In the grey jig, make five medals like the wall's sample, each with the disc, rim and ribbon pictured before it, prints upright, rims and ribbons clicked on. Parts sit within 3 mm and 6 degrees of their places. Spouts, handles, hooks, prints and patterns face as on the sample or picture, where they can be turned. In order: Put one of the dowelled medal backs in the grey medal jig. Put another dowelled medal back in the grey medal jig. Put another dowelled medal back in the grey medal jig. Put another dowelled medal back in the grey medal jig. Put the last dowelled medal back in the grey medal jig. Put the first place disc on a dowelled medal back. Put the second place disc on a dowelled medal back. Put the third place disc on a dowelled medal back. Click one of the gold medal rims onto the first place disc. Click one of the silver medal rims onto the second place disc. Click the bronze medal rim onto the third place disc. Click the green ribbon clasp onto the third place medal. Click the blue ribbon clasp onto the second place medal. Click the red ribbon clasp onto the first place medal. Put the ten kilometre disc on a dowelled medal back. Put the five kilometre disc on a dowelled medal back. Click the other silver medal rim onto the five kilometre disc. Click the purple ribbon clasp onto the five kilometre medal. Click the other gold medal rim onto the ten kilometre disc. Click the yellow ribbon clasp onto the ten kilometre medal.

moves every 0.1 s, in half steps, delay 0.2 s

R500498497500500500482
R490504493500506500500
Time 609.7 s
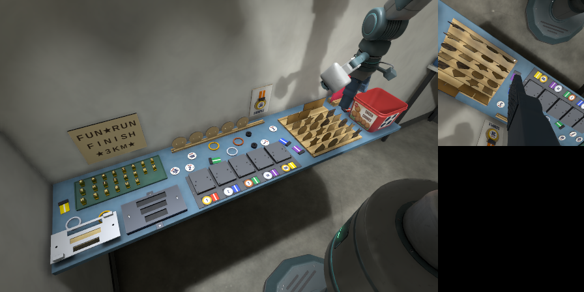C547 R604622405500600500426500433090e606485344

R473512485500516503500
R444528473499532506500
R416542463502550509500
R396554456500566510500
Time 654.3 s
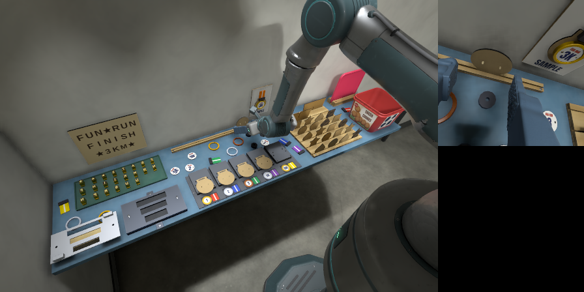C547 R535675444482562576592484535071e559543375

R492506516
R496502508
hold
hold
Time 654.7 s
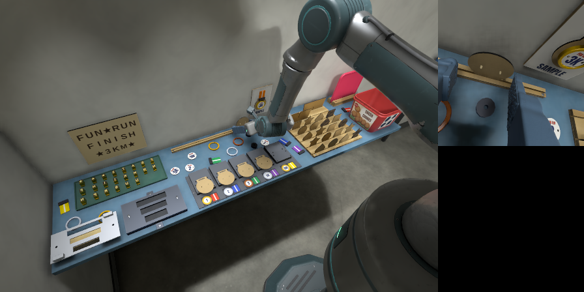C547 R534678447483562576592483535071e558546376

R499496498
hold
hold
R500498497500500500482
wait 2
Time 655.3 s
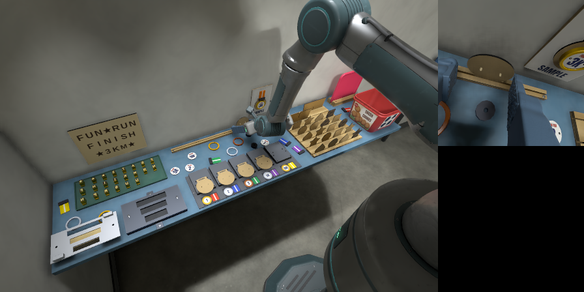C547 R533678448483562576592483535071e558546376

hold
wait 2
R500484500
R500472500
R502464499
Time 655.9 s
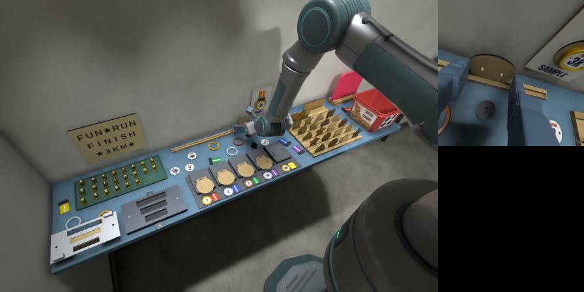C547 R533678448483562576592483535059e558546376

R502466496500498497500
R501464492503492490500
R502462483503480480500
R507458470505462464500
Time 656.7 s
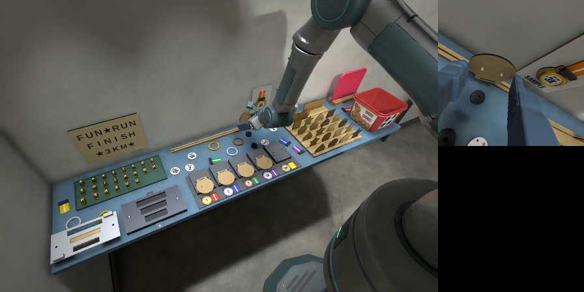C547 R535665442480564574574460554059e561532372

R519500450514430436500
R521500449515430438500
R521500449515430441500
R521500449516428442500
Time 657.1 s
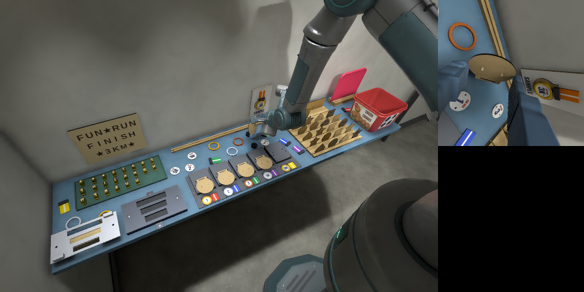C547 R538663432475568569516432572059e564526371

R524498449516428445500
R524498449517428447500
R524498449518428448500
R525500451519428450500
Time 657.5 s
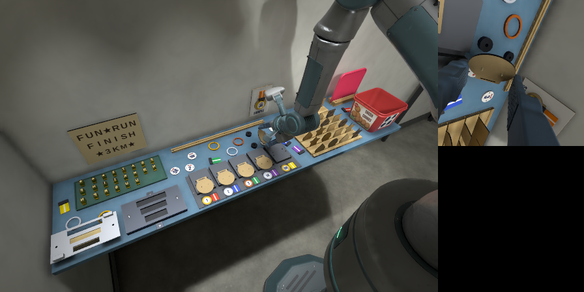C547 R543663422470571564454431555059e568523371

R524500452521428451500
R524504452522428453500
R524510452523428455500
R525520453523428457500
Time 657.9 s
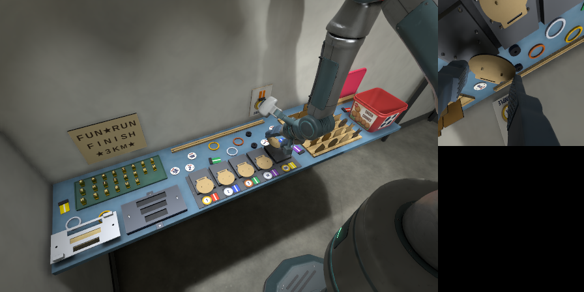C547 R548664412465574558414450512059e572521372

R524532456522432460500
R520538464520444470500
R514538472514460479500
R508530484506478488500
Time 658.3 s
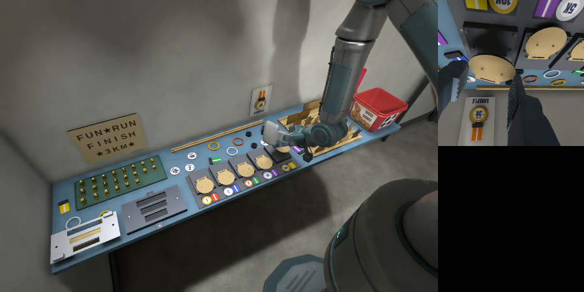C547 R553668403460576552410480460059e577524376

R502522493
R500510497
R500502497502500499500
hold
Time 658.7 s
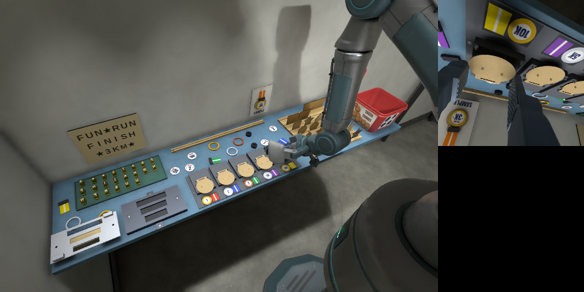C547 R555675400458577549418491443059e579531380

hold
hold
R494502499497498500500
R492508499
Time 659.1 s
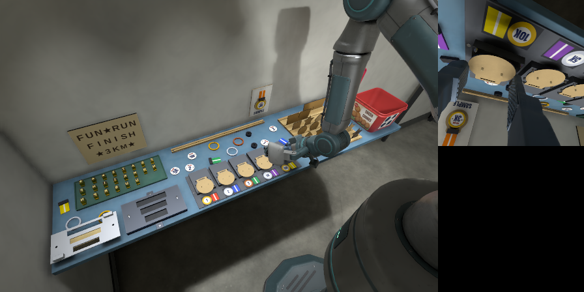C547 R555675400458577549418492443059e579532380

R493510498497498500500
R498510497
R500508497
R500506497
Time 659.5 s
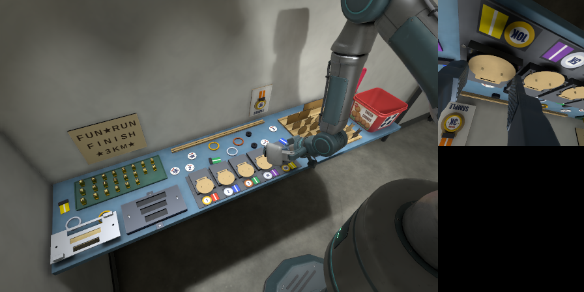C547 R554677400458578547419491442059e578533380

R499502498
hold
hold
R499498498500500500510
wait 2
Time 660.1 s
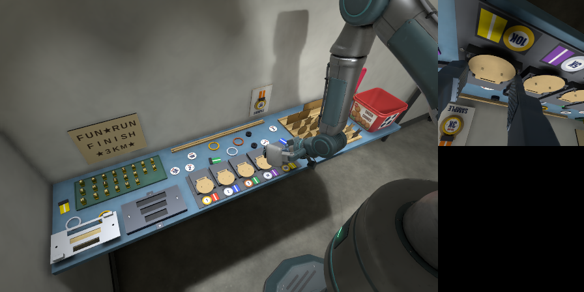C547 R554678400458578547419491442059e578534381

hold
hold
R499496498
R498490497
R498484497
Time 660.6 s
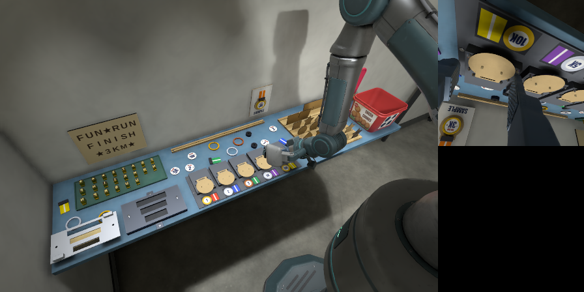C547 R554678400458578547419491442069e578534381

R498480497
R500480497
R500486497
R500492497
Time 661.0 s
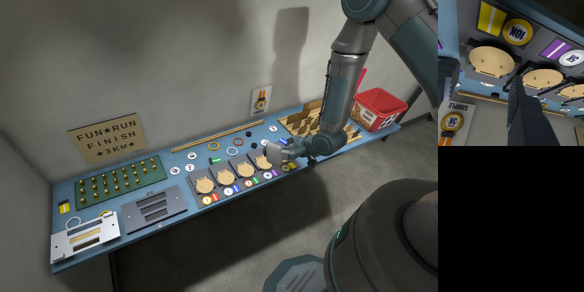C547 R553676399458578547419491442069e577532380

hold
hold
R493494510504496492473
R485490524507492482500
R473488541510486467500
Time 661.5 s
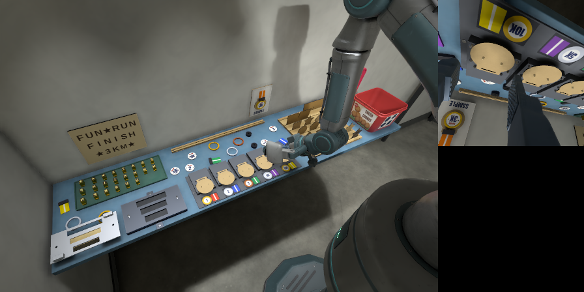C547 R553675399458578547419491442069e578530379

R466490551510482457500
R463490551505480454500
R470490543497484457500
R477492530486488465500
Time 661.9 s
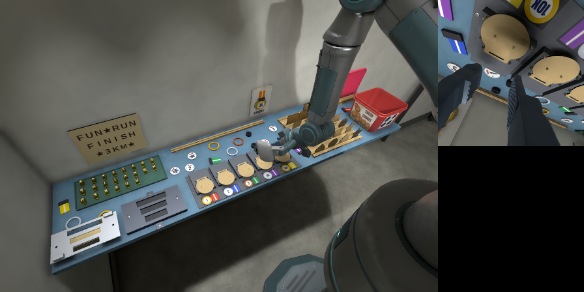C547 R549673407470582549425511435042e570526374

R482498519478490474500
R484502512472492486500
R486504508471494495500
R494504505476496501500
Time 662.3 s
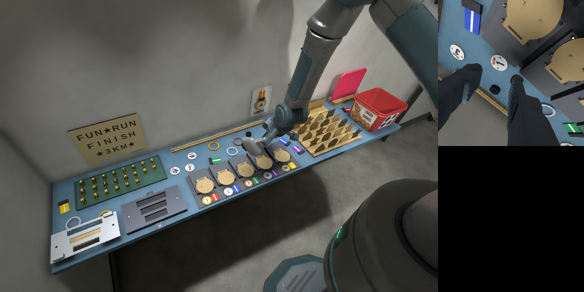C547 R544673414487591540436523427042e564522368

R497502502487498503500
hold
R503498498
hold
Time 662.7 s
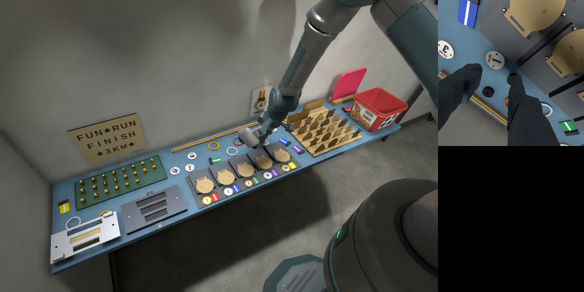C547 R542674416488596525439512422042e566523370

hold
hold
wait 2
R504500495
hold
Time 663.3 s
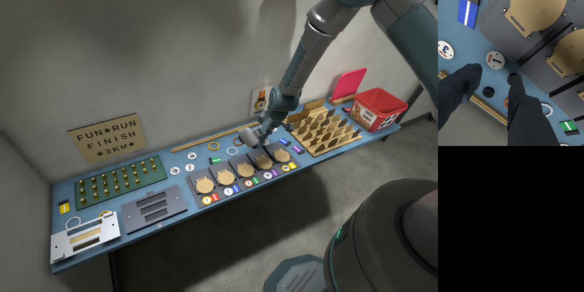C547 R542674416488596525439512422042e566523370

hold
hold
R503498500498500501500
R502500506496500501500
R504504512491502504500
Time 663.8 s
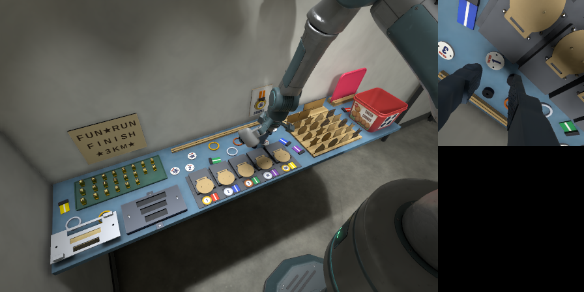C547 R542674416488596525439512422042e566523370

R504506515487500510500
R502506516485500517500
R504508515485500519500
R504512509486500518500
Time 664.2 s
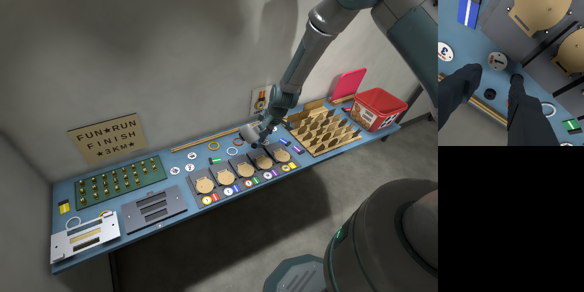C547 R542675418486597519438506422042e569525372

R505516506491500517500
R502516503495502514500
R501512502
R500506497
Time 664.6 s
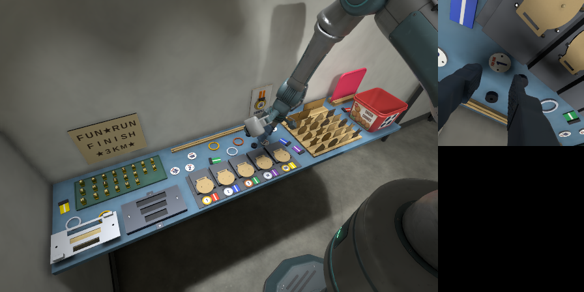C547 R543678421474596509438491422042e575529378

hold
hold
hold
hold
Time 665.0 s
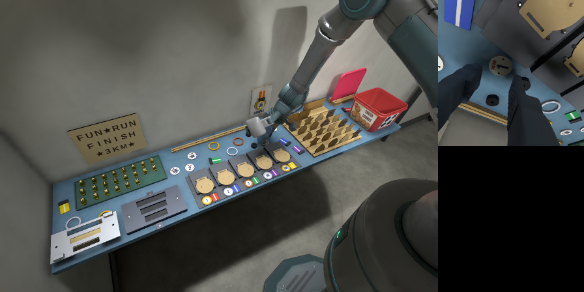C547 R543680421471595509438488423042e576531379

hold
R499496498
hold
hold
R499498496
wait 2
R500510497
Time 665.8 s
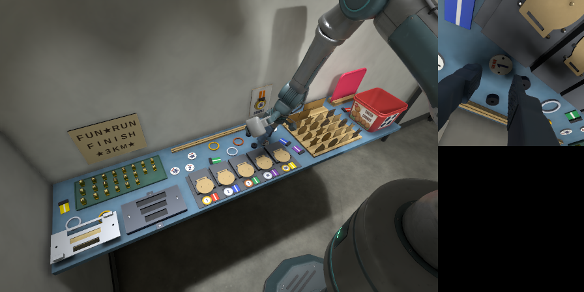C547 R543680422471595509438488423042e576531379

R502520496
R502524496
R500518497
R500510497
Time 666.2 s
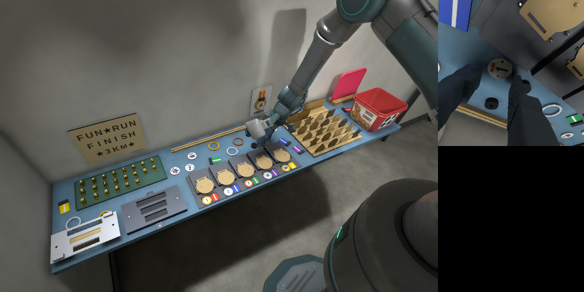C547 R543683421471595509438488423042e576533380

hold
hold
R500502497500500500485
hold
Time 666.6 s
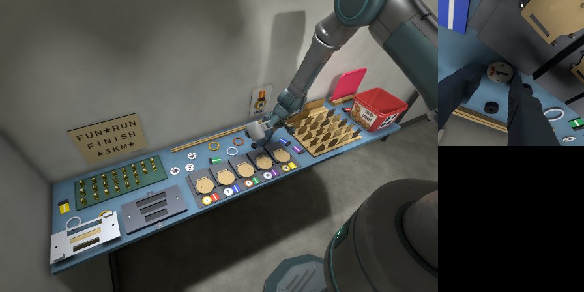C547 R543684422471595509438489423042e575535380

R499502496498500501500
hold
hold
R499500496
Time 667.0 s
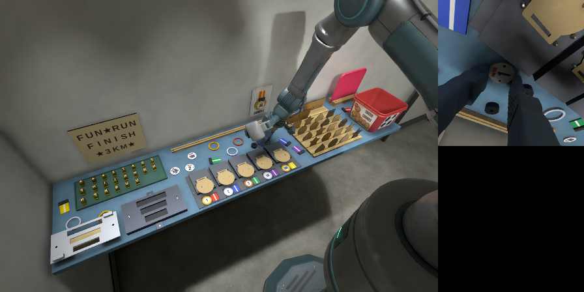C547 R543684422472595509437489423032e575535380

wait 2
R499492496
R499482496
R499470496
R500462493
R491456482499494498500
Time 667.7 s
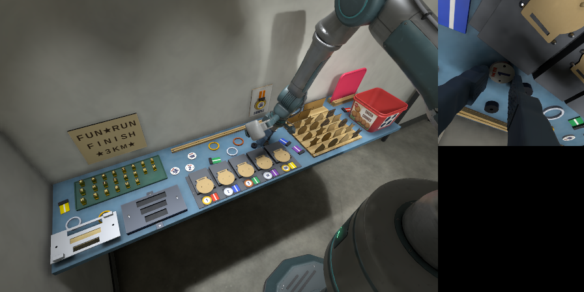C547 R543682422471595509437488423032e576533379

R475454464497486500500
R451468432496472498500
R429484408493460498500
R417496392493452498500
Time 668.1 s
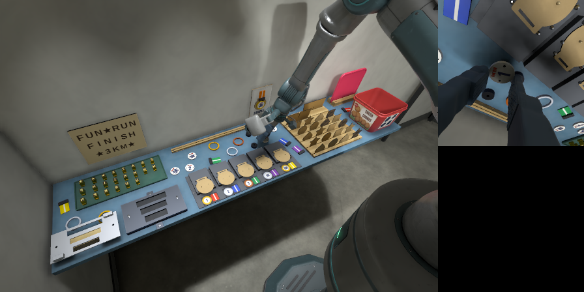C547 R541675418471596507441488420032e575527376

R412498391494448499500
R410498392496446501500
R408498397496446501500
R407496402498446501500
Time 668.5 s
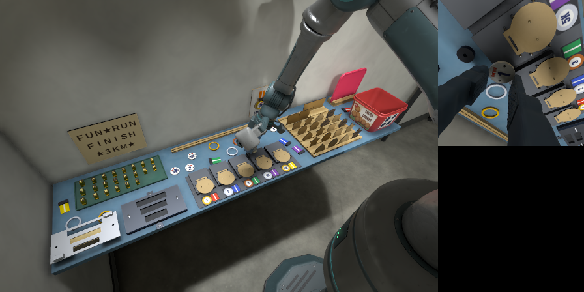C547 R526673399473596495468486406032e563524369

R405496406500446503500
R402496409502444506500
R401498410502446506500
R406502421503450508500
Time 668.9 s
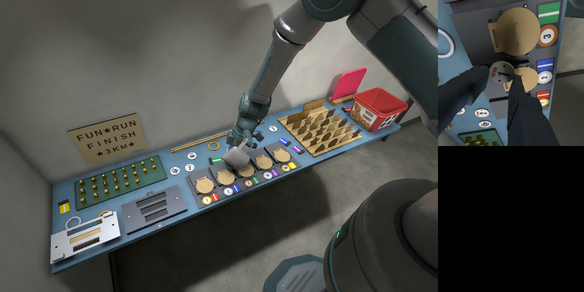C547 R507673379477596484505485401032e549525359

R418508432503458508500
R446512456502472506500
R473510478501486504500
R492504493
